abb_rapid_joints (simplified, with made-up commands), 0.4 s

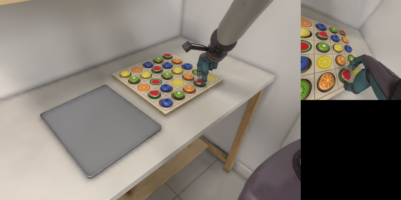R joints -9 35 -26 111 -35 3 62, 552 -131 796, 1 0 -100, 82 -57 1, 46, tips 15 16 124, 24 76 126, 6 77 125, -10 42 56, -22 42 51. Torso joints 573. Camera 53 424 1256, 66 -41 -62, -53 -85 0
MoveAbsJ [-9.3,34.9,-25.5,111.2,-35.1,2.9,61.9], v10, fine, tool0;
g_MoveTo 45.9;
Set_thumb [14.6,15.6,124.4];
Set_index [24.0,76.2,125.6];
Set_middle [6.3,76.7,124.9];
Set_ring [-9.8,42.5,56.1];
Set_little [-21.7,41.6,51.1];
Set_torso [573.0];

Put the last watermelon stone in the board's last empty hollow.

MoveAbsJ [14.1,21.0,-8.8,117.1,-41.3,7.3,53.2], v300, fine, tool0;
g_MoveTo 72.8;
Set_thumb [14.7,2.5,124.3];
Set_index [23.9,90.2,125.5];
Set_middle [6.3,90.8,125.1];
Set_ring [-9.7,41.7,62.2];
Set_little [-20.7,39.0,57.9];
